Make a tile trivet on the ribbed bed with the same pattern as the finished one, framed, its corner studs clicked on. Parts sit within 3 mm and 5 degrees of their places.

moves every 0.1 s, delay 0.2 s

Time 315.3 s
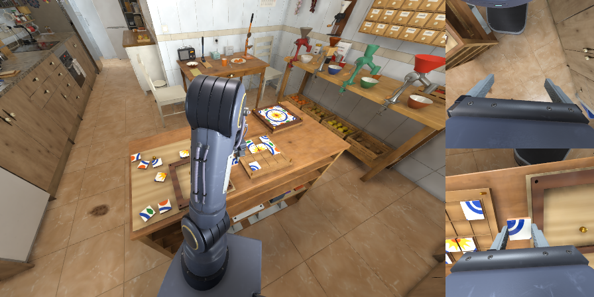C547 R512648365499600499408499460048e496537308 L385590203500600500483500402110e452537163 E421547

R561500516
R560500514501501500500
R561500513
R561499513
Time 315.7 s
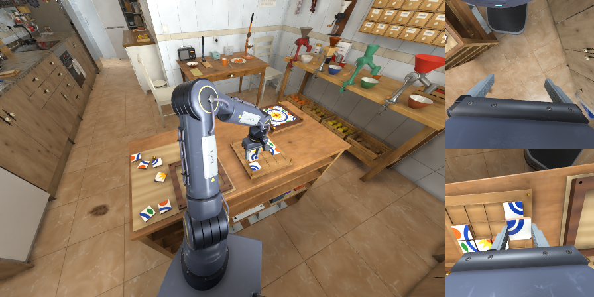C547 R537648373500600499408500461048e482548331 L385590203500600500482500402110e452537163 E421547

R562499512
R560504511
R555510510
R538517507501501499500
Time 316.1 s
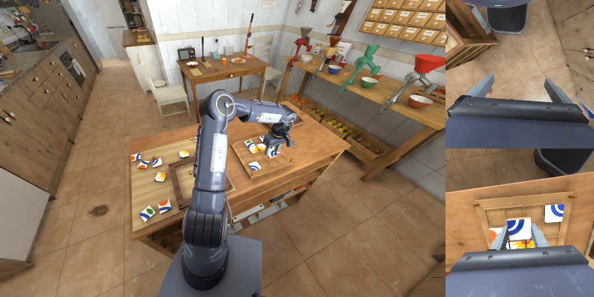C547 R563649379499600500408499461048e494563347 L385590203500600500483500402110e452537163 E421547

R519521503
R506515500
hold
hold
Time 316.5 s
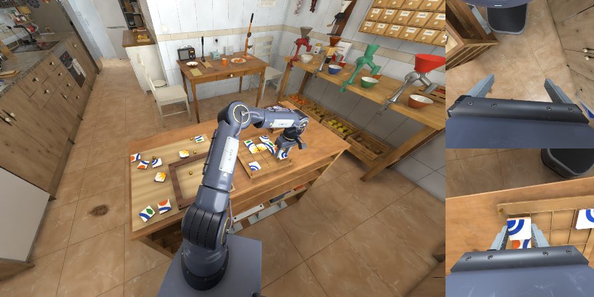C547 R576656382500600500408500462048e507575353 L385590203500600500483500402110e451537163 E421547

hold
hold
hold
R499499499
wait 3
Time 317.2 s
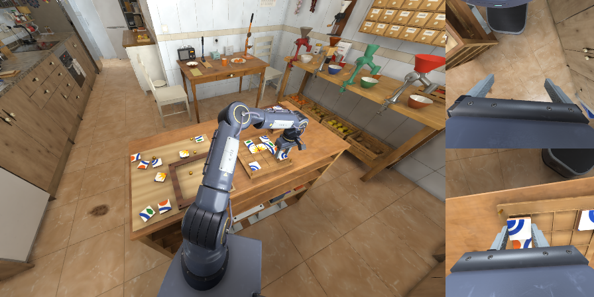C547 R576657382500600500408500462048e507576354 L385590203500600500483500402110e451537163 E421547

R499503499
R499508499500501500500e499506504
R500509499e500508505
R500507499500500500510
R500504498500500500508
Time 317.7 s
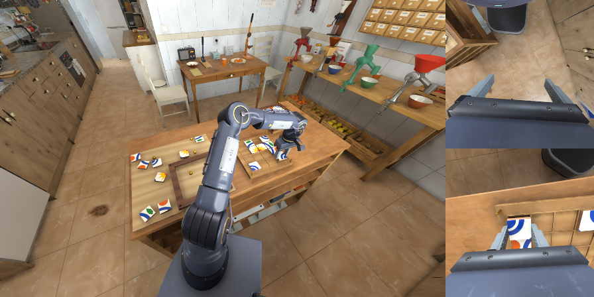C547 R576659382500600500407500462048e507577354 L385590203500600500483500402110e451537163 E421547

hold
hold
hold
hold
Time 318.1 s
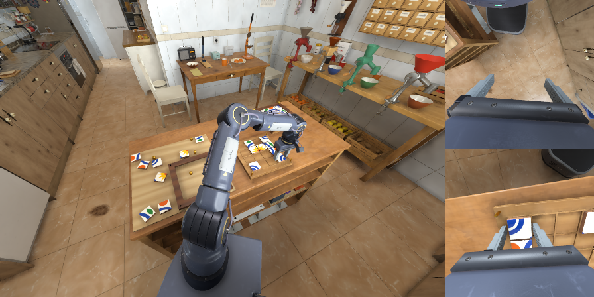C547 R576661382500600500407500463058e507578355 L385590203500600500483500402110e452537163 E421547

hold
hold
R497481499
R489465499
R469468498500498500500
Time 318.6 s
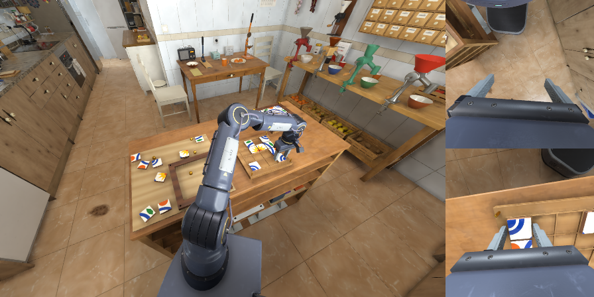C547 R576661382500600500407500463056e507578355 L385590203500600500483500402110e451537163 E421547

R449482497500497500500
R439492497500496500500
R437497496500496500500e461470478
R435499495499495500500
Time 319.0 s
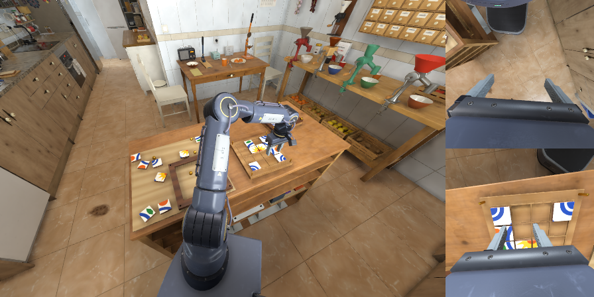C547 R561649381500600500408500460056e496566350 L385590203500600500483500402110e452537163 E421547

R437499493499495500500
R437499491500495501500
R438499490500495501500
R437499488500495501500
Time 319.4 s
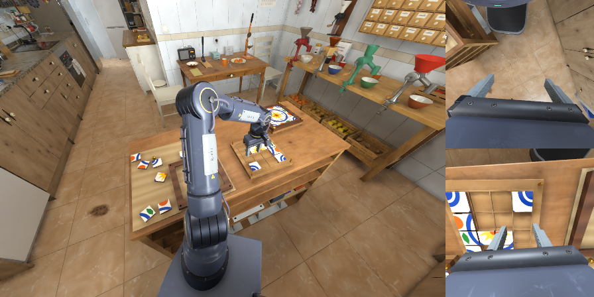C547 R533649379501600500411501454056e482553337 L385590203500600500483500402110e452537163 E421547

R437500485499494501500
R437500481499494500500
R440499480500495500500
R440499477500495501500e544494475
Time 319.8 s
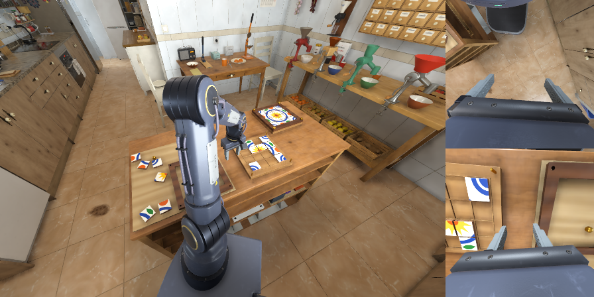C547 R506649373500600500415500447056e483541319 L385590203500600500483500402110e452537163 E421547

R442499474500495500500
R443499470500495500500
R445499468500495501500
R447499464499495501500
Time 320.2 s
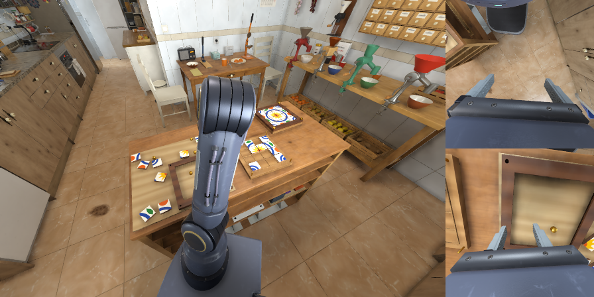C547 R480649362500600500420501440056e499538308 L385590203500600500483500402110e452537163 E421547

R448499461499495500500
R450500459500495500500
R451500457500495500500
R453500456499496501500
